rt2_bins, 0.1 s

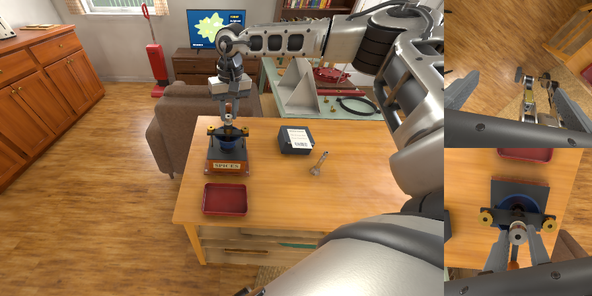R 508 -258 233, 0 0 -100, 17 99 0, 26. L 417 288 426, 0 0 -100, 0 -100 0, 110. Base. Head -27 46. Camera 112 -36 550, 62 -31 -72, -45 -89 0

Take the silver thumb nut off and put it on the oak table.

0 128 128 130 128 128 136 207 128 128 128 128 128 128 0 128 128 128 128 128
